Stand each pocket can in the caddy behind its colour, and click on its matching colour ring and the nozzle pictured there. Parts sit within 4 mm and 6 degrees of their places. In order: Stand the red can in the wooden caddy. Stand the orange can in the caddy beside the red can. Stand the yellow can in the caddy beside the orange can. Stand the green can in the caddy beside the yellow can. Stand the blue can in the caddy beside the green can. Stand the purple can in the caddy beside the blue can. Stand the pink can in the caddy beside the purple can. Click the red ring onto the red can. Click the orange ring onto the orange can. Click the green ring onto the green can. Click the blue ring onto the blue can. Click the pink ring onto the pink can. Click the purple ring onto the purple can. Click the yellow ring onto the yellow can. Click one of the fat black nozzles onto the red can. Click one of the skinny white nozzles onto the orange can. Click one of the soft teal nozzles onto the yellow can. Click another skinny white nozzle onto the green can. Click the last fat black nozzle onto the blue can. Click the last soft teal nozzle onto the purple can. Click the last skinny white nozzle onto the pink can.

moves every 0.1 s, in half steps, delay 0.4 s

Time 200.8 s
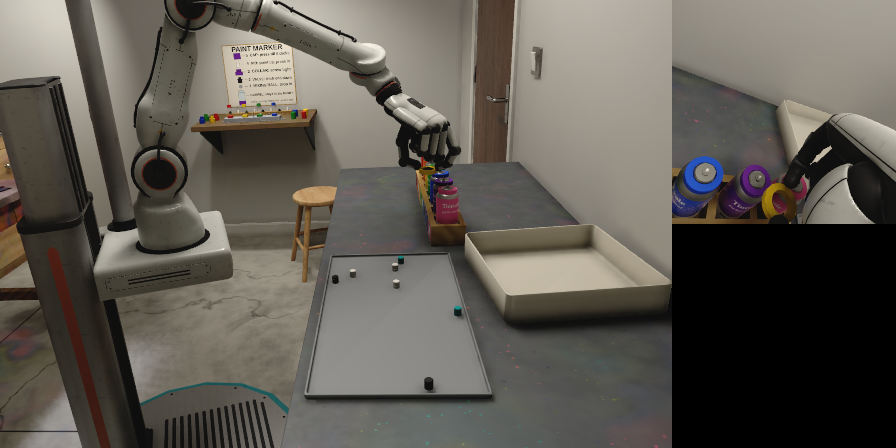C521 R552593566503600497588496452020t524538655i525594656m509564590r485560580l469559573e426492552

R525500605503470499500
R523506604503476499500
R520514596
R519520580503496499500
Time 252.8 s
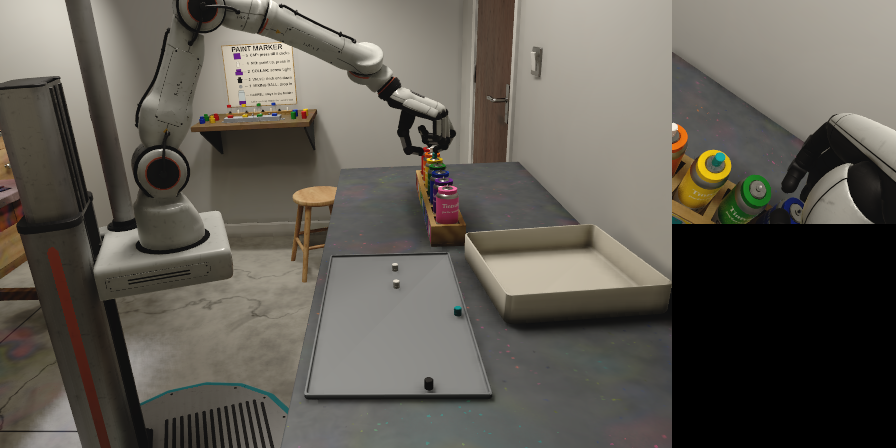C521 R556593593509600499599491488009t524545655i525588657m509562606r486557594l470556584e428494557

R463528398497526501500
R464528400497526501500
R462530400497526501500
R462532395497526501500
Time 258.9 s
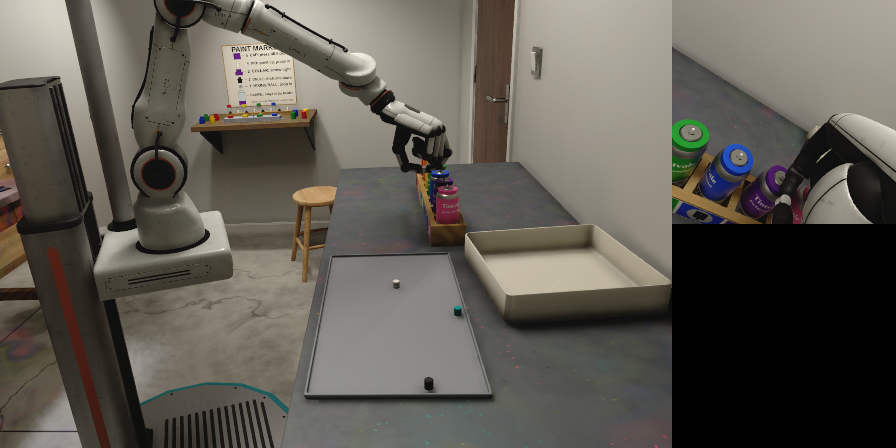C521 R552596572508600497598491481000t524550654i526579656m509564589r485561579l469560572e421491550

R531514570
R519524544
R507526519
R501514503
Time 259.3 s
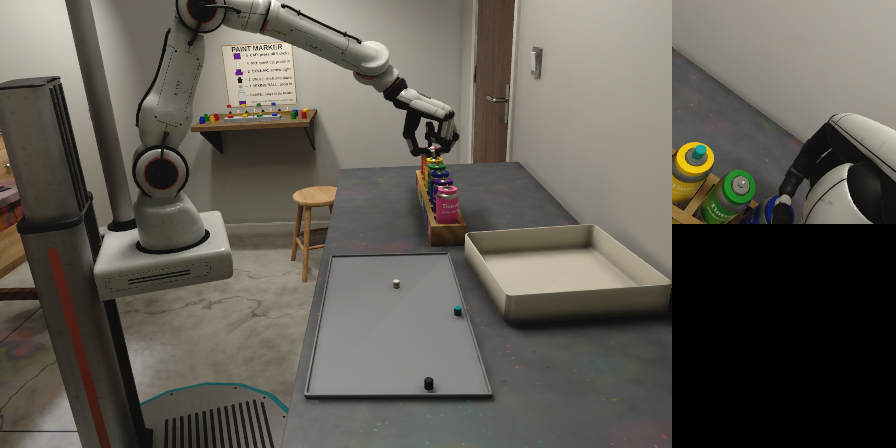C521 R560592592508600499599492494000t524550654i526579656m509564589r485561579l469560572e429494555

hold
hold
hold
R500502496
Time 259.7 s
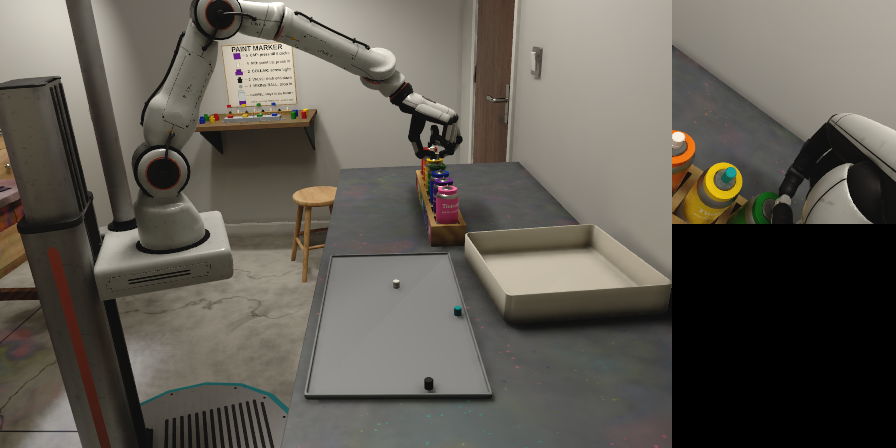C521 R564597601508600499599492494000t524550654i526579656m509564589r485561579l469560572e436498560

R502504496
R501506498
R498506499
R496506498
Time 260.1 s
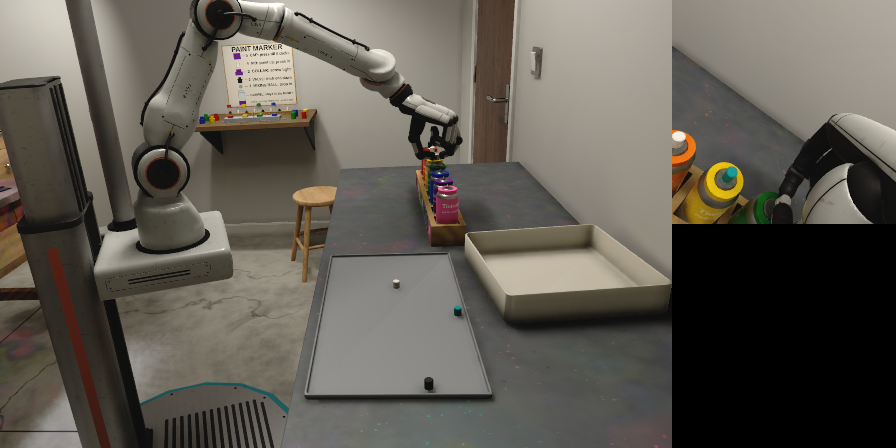C521 R564597601509600500599491494000t524550654i526579656m509564589r485561579l469560572e436498560

R499508497
R499508497
R498506499t501507497i501494498
hold
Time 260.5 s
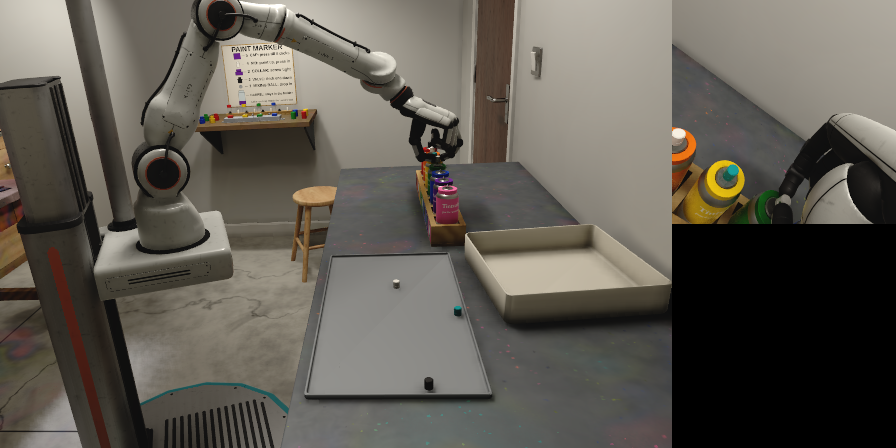C521 R564599601509600500599491494000t524550654i526579656m509564589r485561579l469560572e437498561

hold
R499504497t501505498i501496498
Rt500502499i500498499
Rt500499500i500501500
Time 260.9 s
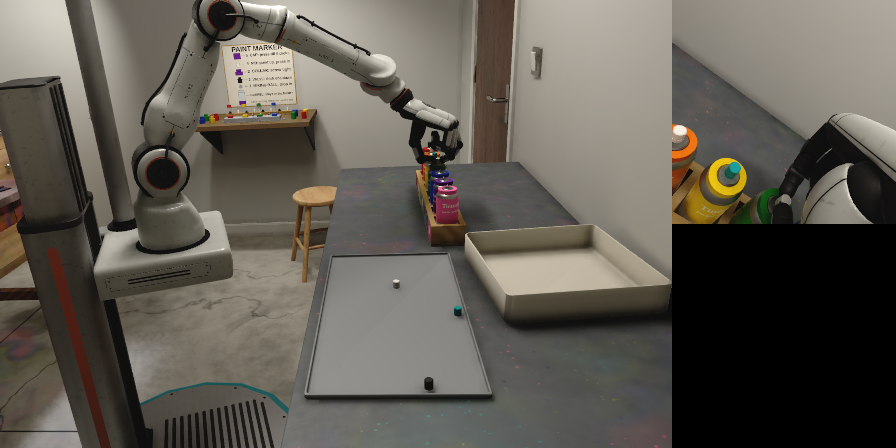C521 R564600601509600500599491494000t524550654i526579656m509564589r485561579l469560572e437499561

R496502498t500499500
R496496498t500498500i500502500
R499490497t500497500i499502500
R499480497t500497500i499503500
R496476498i499503500m500499502r500499501l500499501
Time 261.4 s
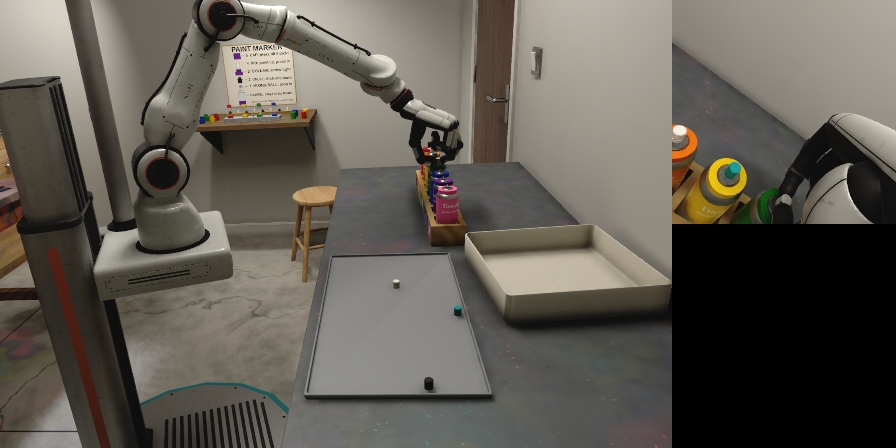C521 R565600601509600500599491494001t524549653i526580656m509564589r485561579l469560572e437499561

R495480497t500501501i499503500m500499507r500498506l501497504
R495486497i500502500m500497511r500498505l502496506
Rm500498511r500498509l500499506
Rm500498506l500499503
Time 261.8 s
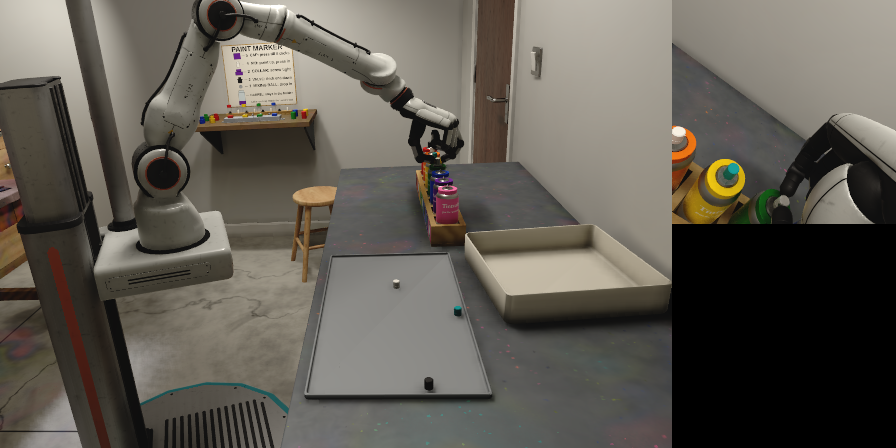C521 R564600601509600500599491494005t524547653i526582657m509564589r485561579l469560572e437498561

Rm500500503r500500505l500500502
Rm500501503r500500503l501500502
Rt500503500i500497500m499501504r500499504l501499505
Rt500505500i500495500r500499503
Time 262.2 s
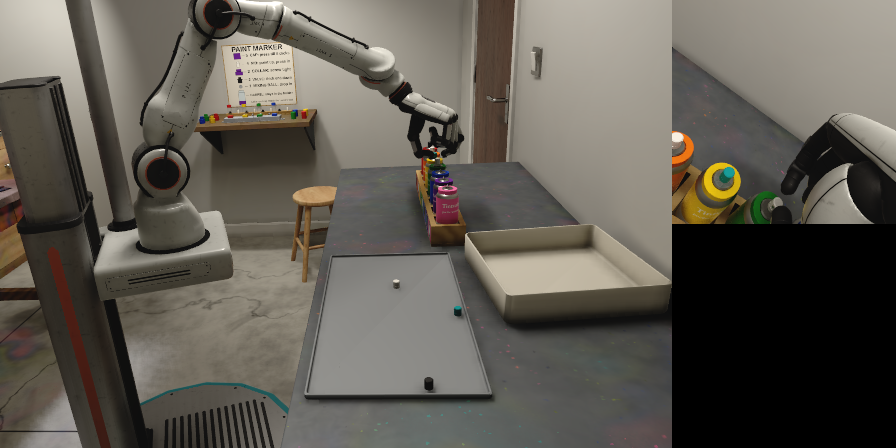C521 R564596600509600500599491494005t524547654i525586657m509561598r486559585l470556577e436498560

R499500497i500495500
Rt500504500i500495500
Ri501494499
R498498499t500503500m500501500
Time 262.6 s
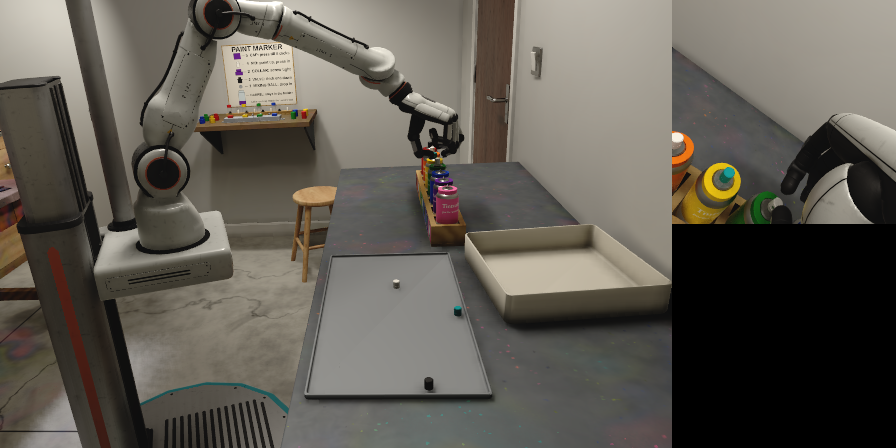C521 R564596600509600500599491494004t524548654i525585657m509561604r486557592l469556582e436498560

Rt500503500i501494500
R498502499t500504500i501496500
R498508499t500504500
R498518499t500499500i500499500
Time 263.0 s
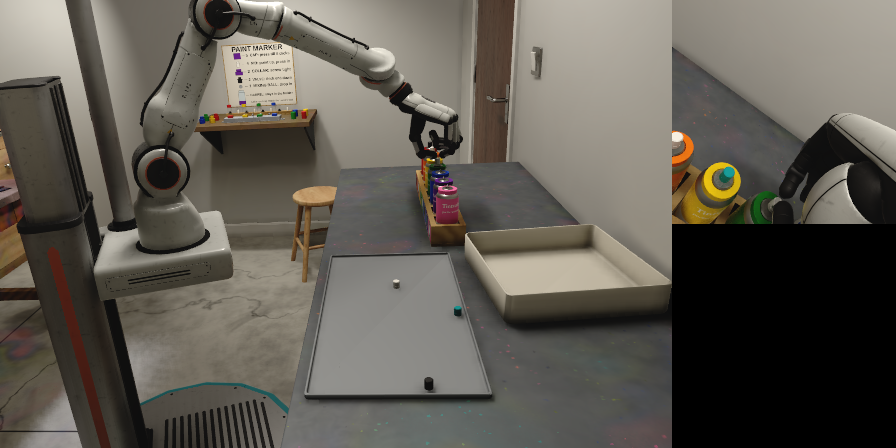C521 R564596600509600500599491494000t524553655i526580657m509561605r486557594l469555584e436498560

R496526498t502509495i502490495m500500498r500501498l501501498
R497536496t503519489i503481488m500500495r500500496l501501496
R497542496t505527484i505475482r500500496
R497544496t505525486i504476484m500500495r500500496l501501496
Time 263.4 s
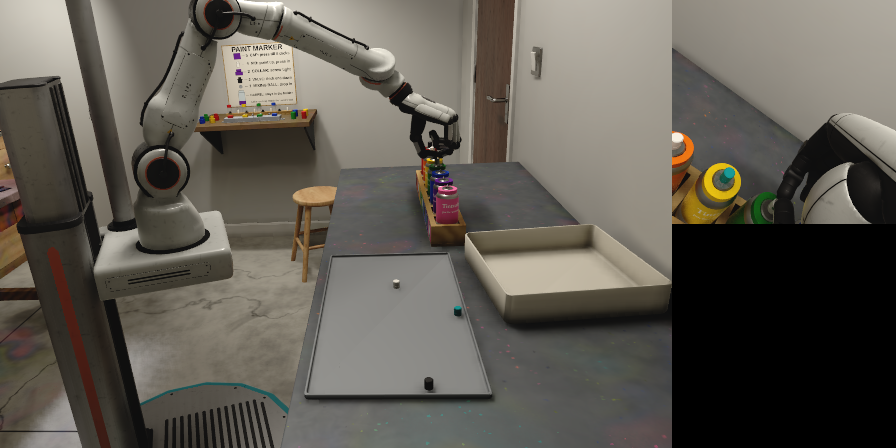C521 R564597601509600500599491494000t524557655i527575657m509562605r486557594l469555584e436498560

R495546496i504477486m500500496r500500496l501501497
Rm500500496r500500496l501501497
Rm500500496r500501496l500501497
R497546496496500505500t501498504i499501504m500500508r500500507l500498507
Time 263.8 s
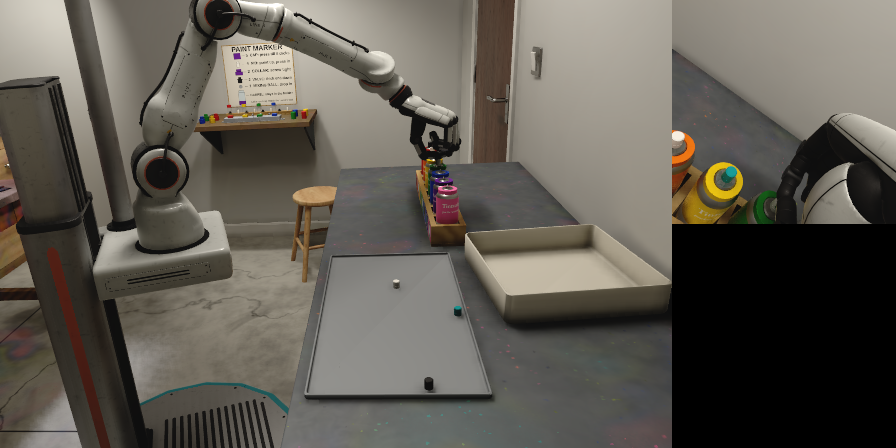C521 R564598601510599501599490494000t523559651i528572653m509562601r486557590l470556581e436498560

hold
hold
R496532494t501494504i498510504
R496516494t501488504i497518504m500500501
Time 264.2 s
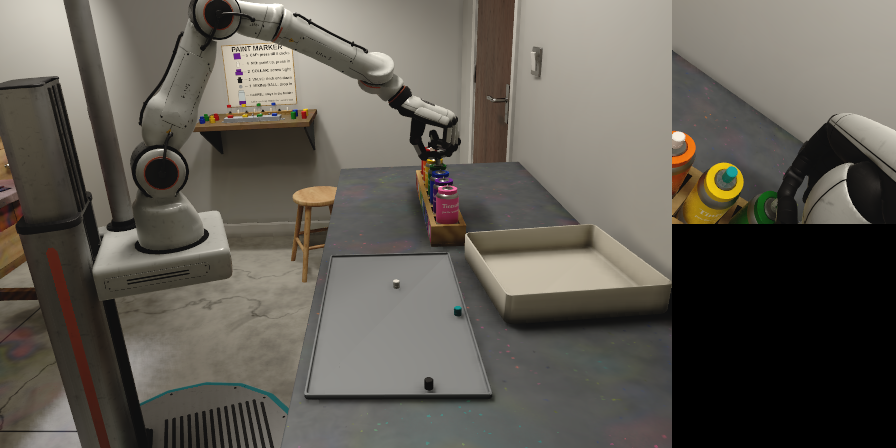C521 R564598601511599501599489494000t523558651i528572653m509562596r486557586l470557577e436498560

R498504495t501488504i497519504
R498490495t501488504i497516504
R495480487t500490504i499504501
R492472472t500492503i500498500
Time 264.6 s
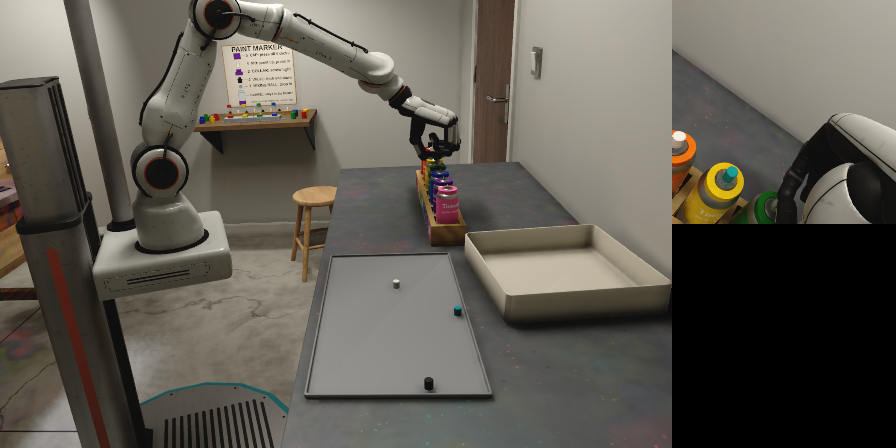C521 R564598601510599501599490494000t523557651i527573653m509562605r486557594l470555585e436498560

R488472443t500498500
R481476415t500502499
R478488398i500499499
R480496390
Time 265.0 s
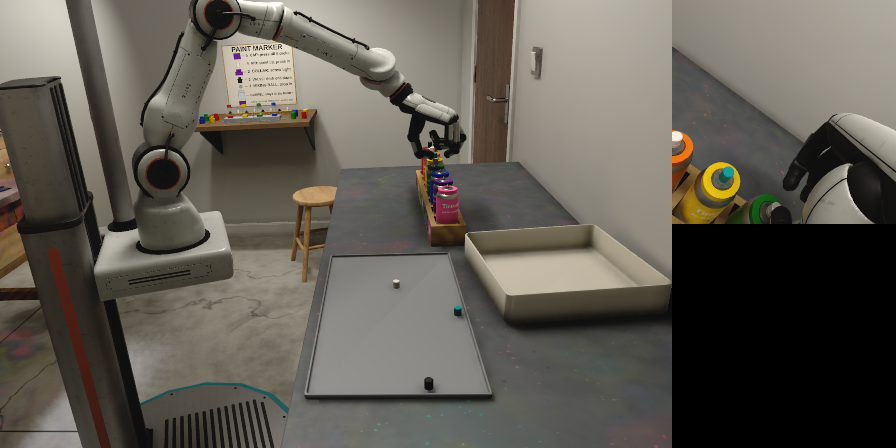C521 R564596600509600499599491494011t524545655i524592657m509562605r486557594l470555585e435498560

R479504386
R479506386i500499500
R478508389500498500500
R476510389
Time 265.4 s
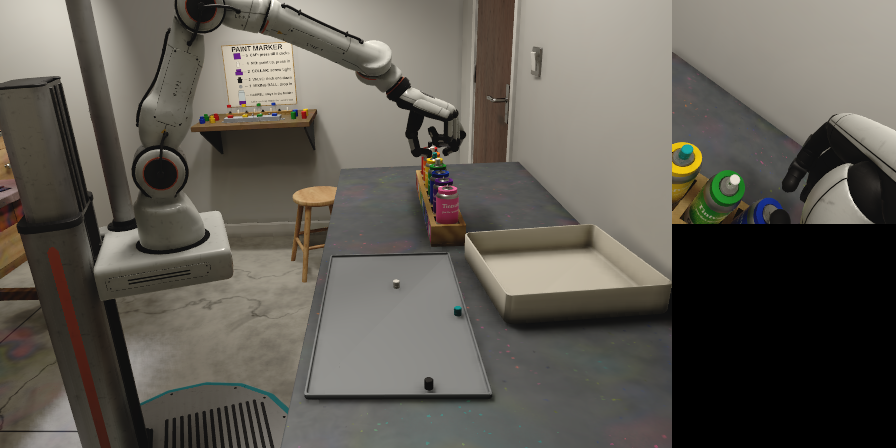C521 R561591587509600499599491494011t524543655i525590657m509562605r486557594l470555585e428494553

R477510391
R479512388
R480512388499498502500
R480514390
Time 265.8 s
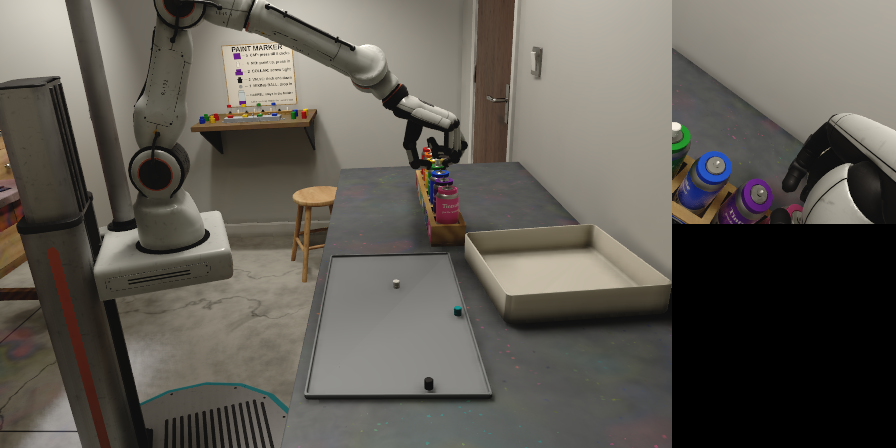C521 R556593559509600500599491495009t524545654i525589657m509562605r486557594l470555585e422491546

R478516389
R476518389498498499500
R477516391
R478518389
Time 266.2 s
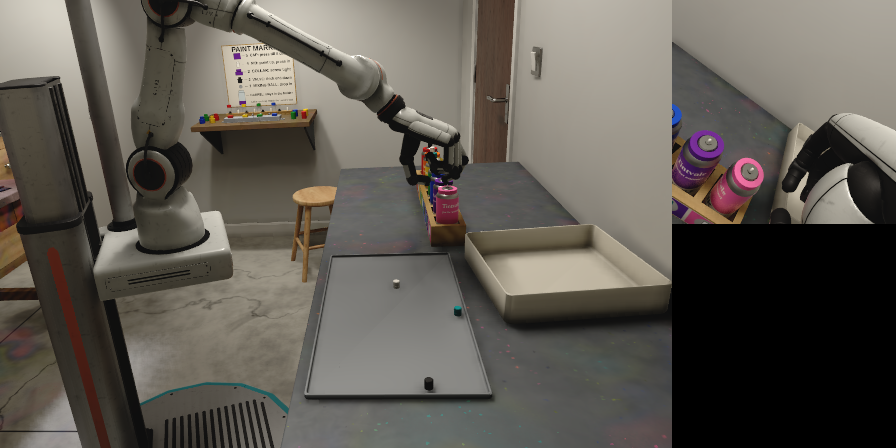C521 R552595536509600500599491495009t524545654i525589657m509562605r486557594l470555585e420490542

R480518390
R480518390497498501500
R479518392
R480520390498498499500
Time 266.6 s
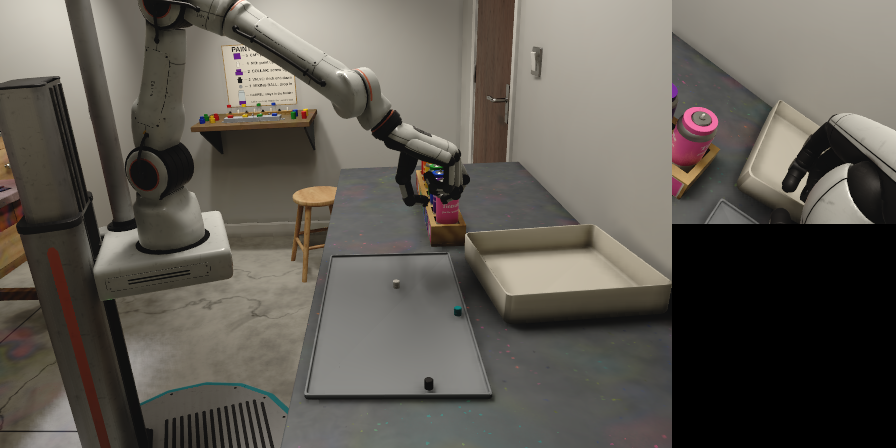C521 R547599512509600500600491497009t524545654i525589657m509562605r486557594l470555585e421491536

R479520392
R479520392
R479520392
R478522394499498502500
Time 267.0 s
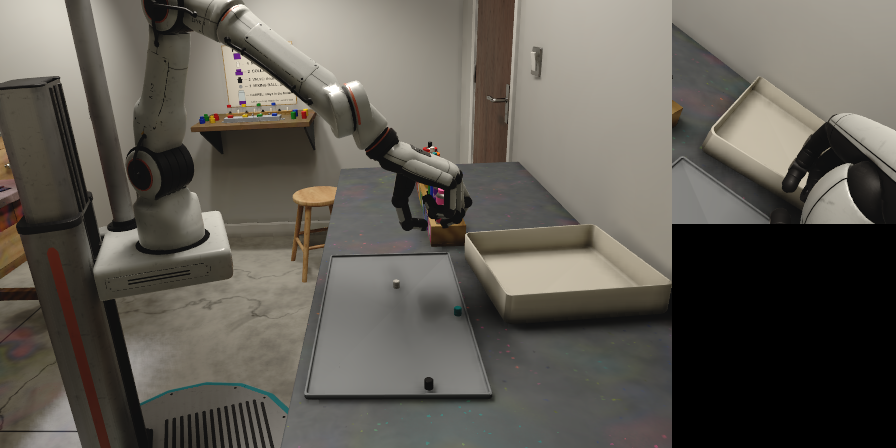C521 R543603488509600500600491498009t524545654i525589657m509562605r486557594l470555585e425493528

R478522394
R480524395498500499500
R480526393
R478530394498500499500
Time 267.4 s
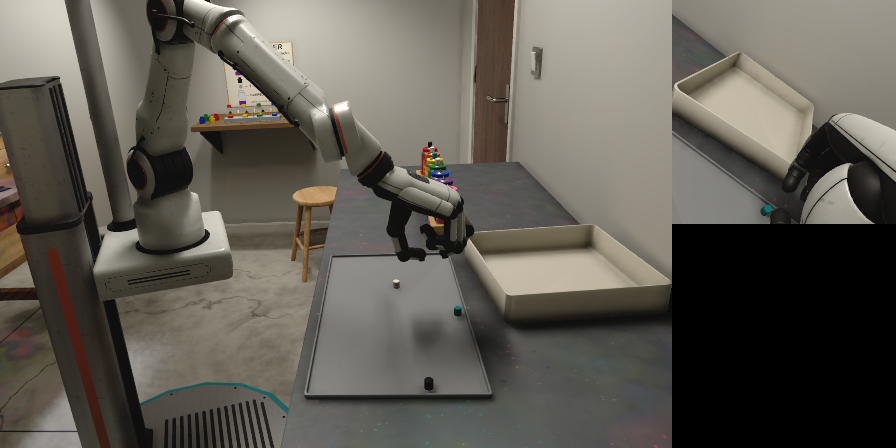C521 R539607467509600500600491499009t524545654i525589657m509562605r486557594l470555585e430498517

R478532394
R480534399
R482540407
R484544422
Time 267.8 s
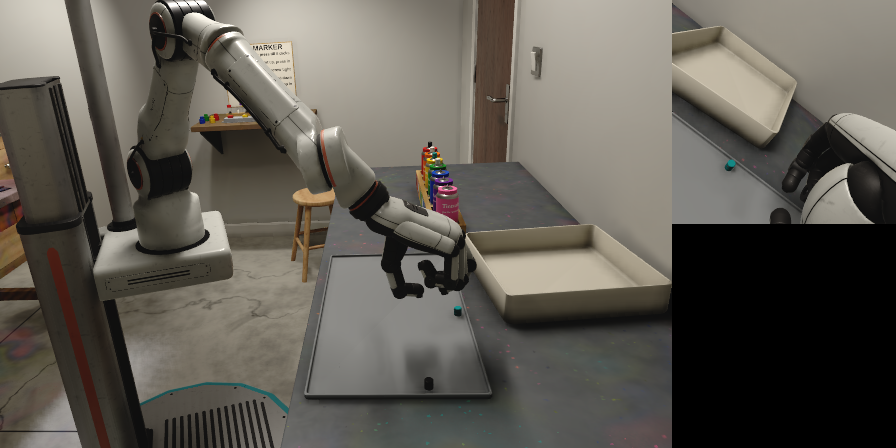C521 R534613441509600501600491500009t524545654i525589657m509562605r486557594l470555585e434506504

R489538450
R494530475
R499514493
R500504500
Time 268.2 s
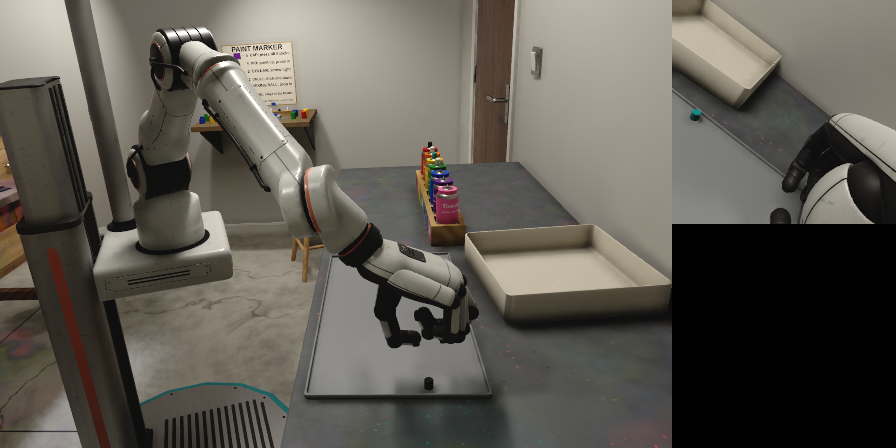C521 R530622419509600501600491500009t524545654i525589657m509562605r486557594l470555585e437518490

hold
hold
hold
R498498504
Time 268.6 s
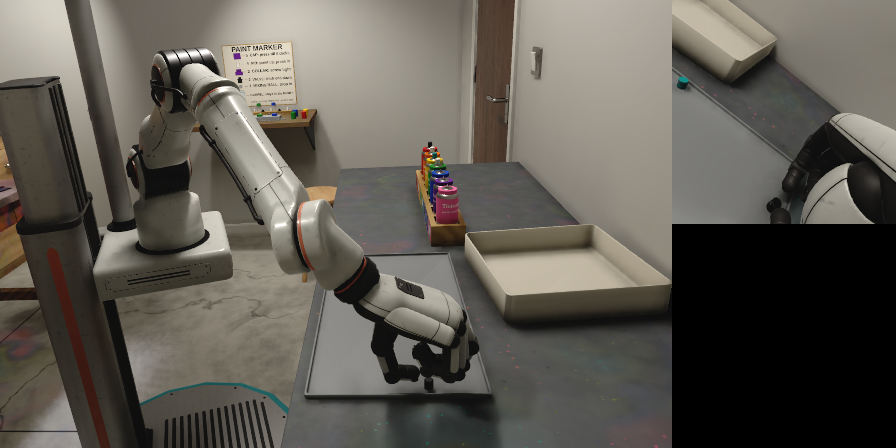C521 R528628411509600501600491500009t524545654i525589657m509562605r486557594l470555585e438524484

R499498506
R499498506
hold
hold
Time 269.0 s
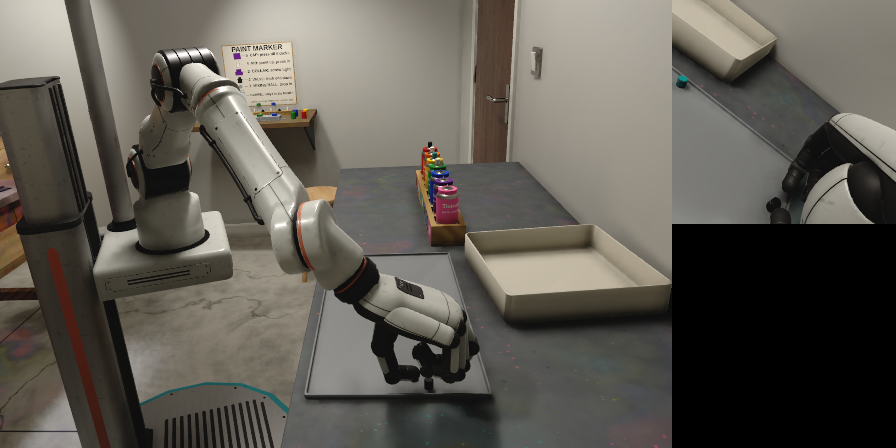C521 R528629411509600500600491500009t524545654i525589657m509562605r486557594l470555585e438524484

R502510501
R504520500
R504524500
R502516501
hold
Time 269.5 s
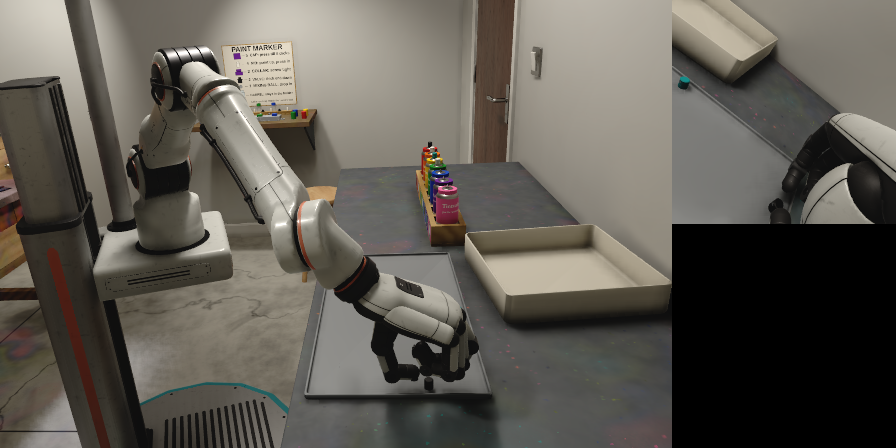C521 R528629412509600500600491500009t524545654i525589657m509562605r486557594l470555585e438523485

hold
Rt500502501i500497500
Rt500504501i501495500
R496500503i501495500
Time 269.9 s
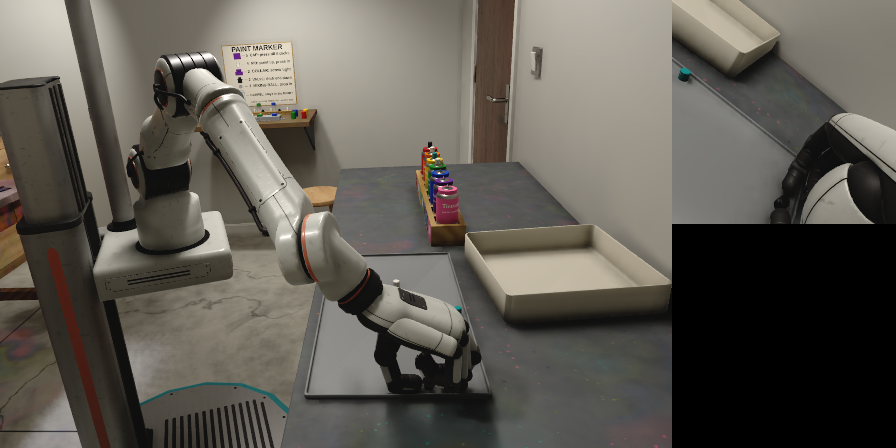C521 R529633412509600500600491500009t524545654i525589657m509562605r486557594l470555585e439526483

Rt500503500i501495500
R499500502t500502500i500495500
Rt500503500i500495500
Rt500499500i500498499
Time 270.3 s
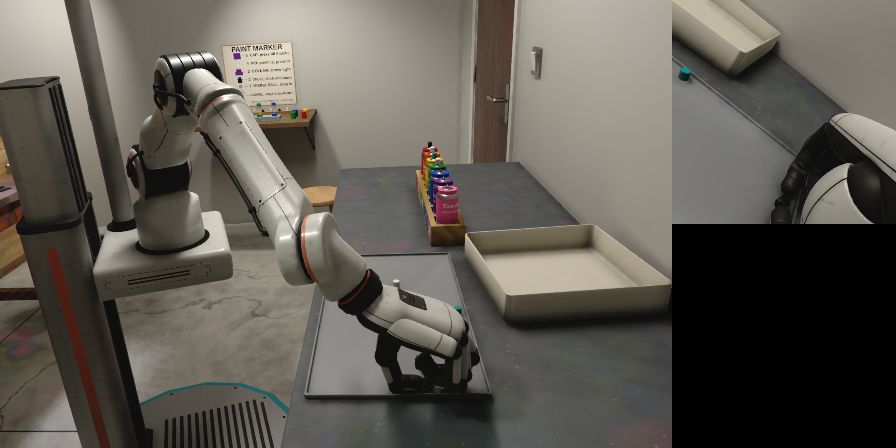C521 R529633412509600500600491500005t524548655i525586657m509562605r486557594l470555585e439526483

Rt500501499i500498498m500500499r500500499l500500499
Rt501503498i501495497m500500496r500500496l501501497
Rt501506497i501493496m500499495l501501496
Ri501494497m500500495r500500496l501501496
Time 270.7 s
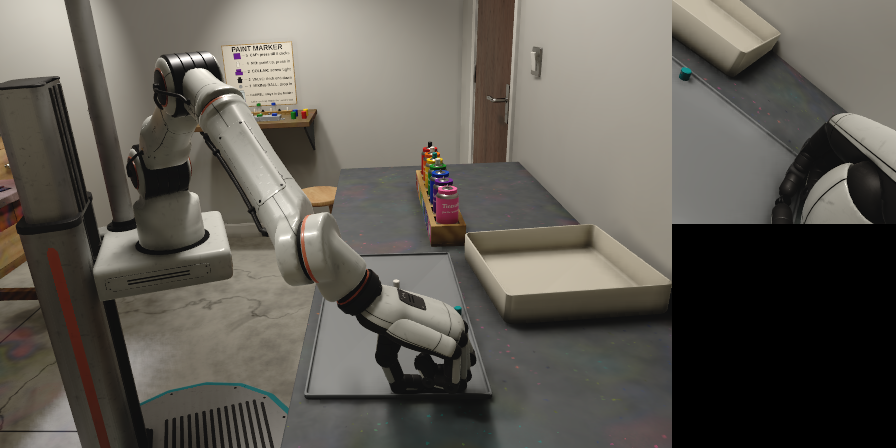C521 R529633412509600500600491500000t524550655i526581657m509562605r486557594l470555585e439526483

R499496502t501507498i501494498m500500495r500500496l501501496
R499488506m500500496r500500496
R501476516m500500496r500501496l500501497
R505464536i501493497m500500496r499501496l500501497
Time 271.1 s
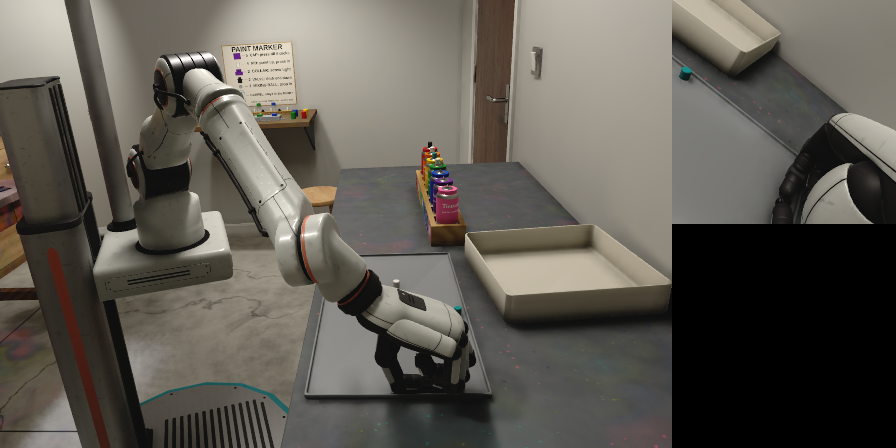C521 R529633412509600500600491500000t524550653i526579656m509561601r486557590l470556581e439526483

R511460556m500500496r499501496l500501497
R515458580m500500496r499501496l500501497
R518458597
R520458607m500502498r500502498l500501498
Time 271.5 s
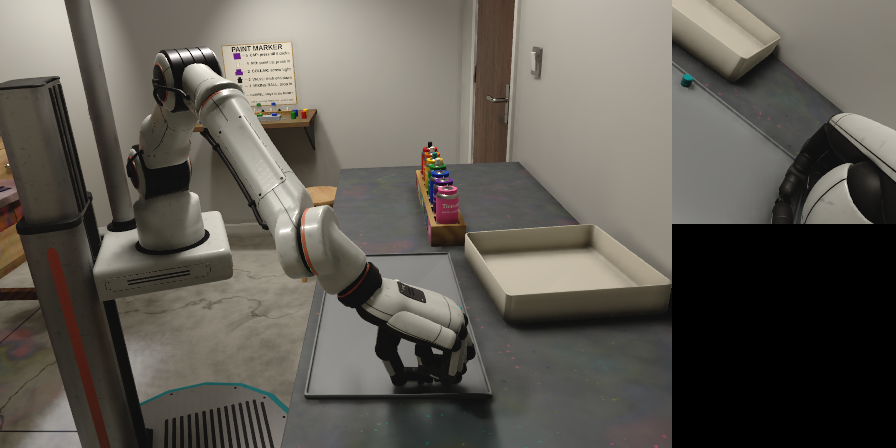C521 R530630414509600500600491500000t525551654i526580657m509562595r486557585l470557577e438524485

R520462605
R519466604502502501500m500502498r500502498
R518468606
R520468612500502500500
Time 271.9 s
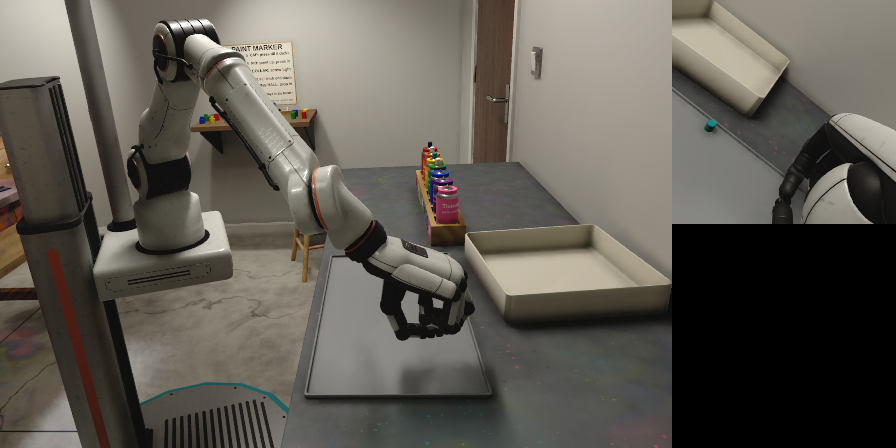C521 R533622432509600500600491500000t525551654i526579657m509562591r486558581l469559574e437513496

R520470610500502500500
R520472607502502501500
R520472610502504501500
R520472612
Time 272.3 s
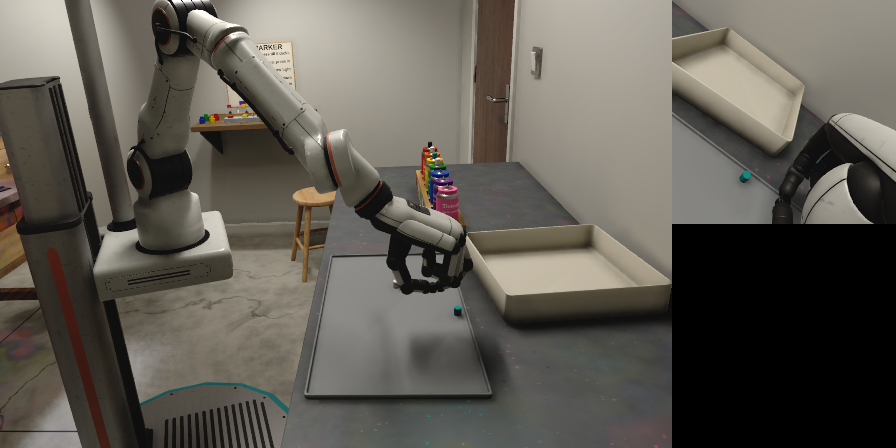C521 R538614455509600500600491498000t525551654i526579657m509564589r486560580l469559572e433503510

R519472609502502501500
R518474606502502501500
R519474609500504500500
R519474609
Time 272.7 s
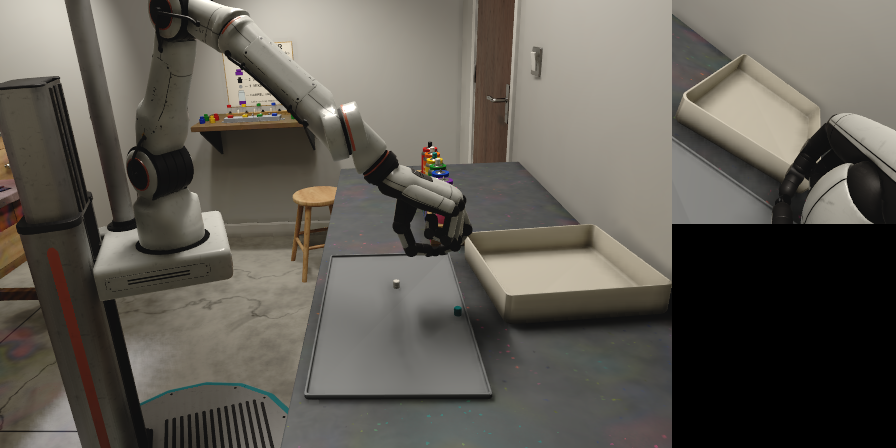C521 R542609475509600499600491496000t525551654i526579657m509564589r486560580l469559572e429496522

R519474609503502499500
R520476610503504499500
R520476610
R520476610502504501500
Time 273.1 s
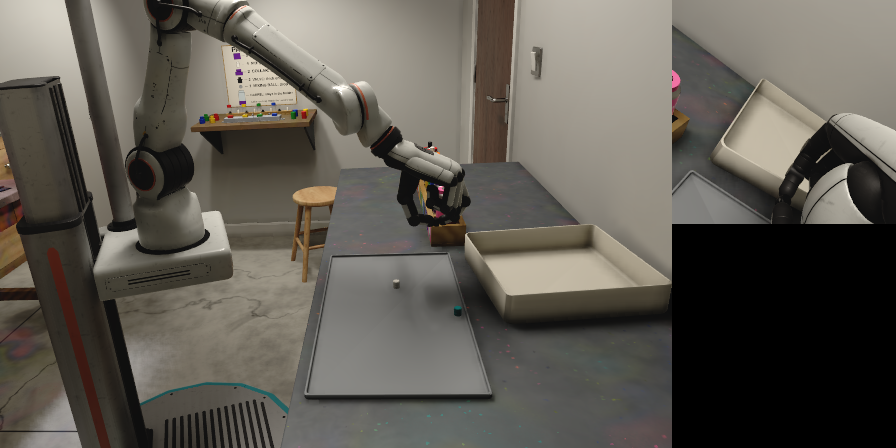C521 R547603502509600498599491493000t525551654i526579657m509564589r486560580l469559572e424492532

R520478610
R520478610503504499500
R519480609
R520482612
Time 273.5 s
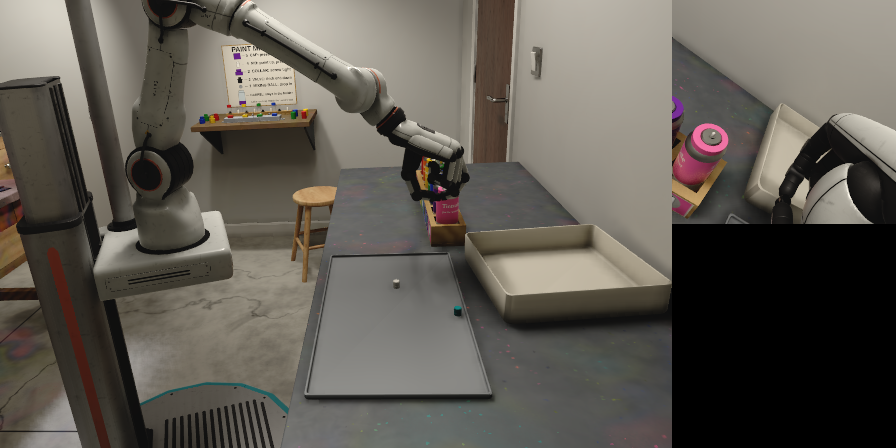C521 R552598525509600499599491491000t525551654i526579657m509564589r486560580l469559572e421491539

R520486612500502500500
R520490610
R520494610
R517504599503500499500
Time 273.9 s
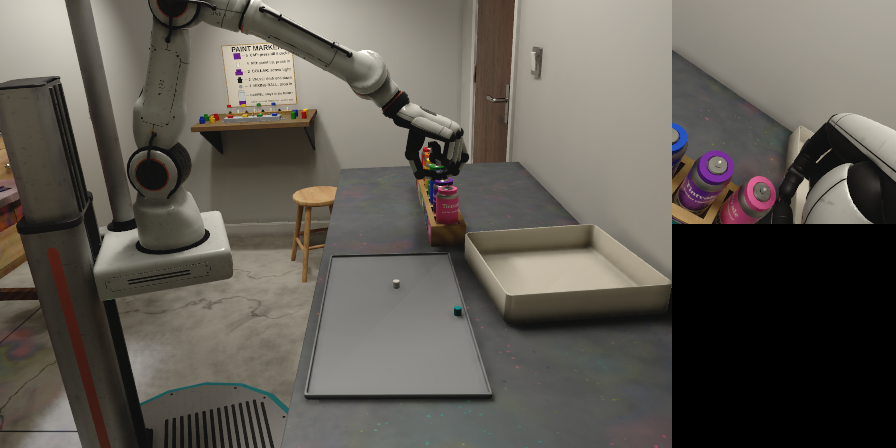C521 R556594549509600499599491489000t525551654i526579657m509564589r486560580l469559572e422491544

R516510587
R509520560
R504522529
R501514507
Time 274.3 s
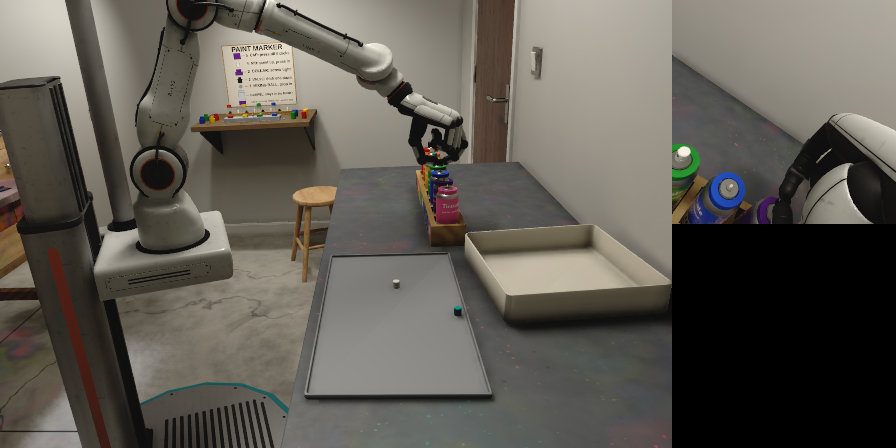C521 R561593573509600498599491488000t525551654i526579657m509564589r486560580l469559572e427493550

hold
hold
hold
hold
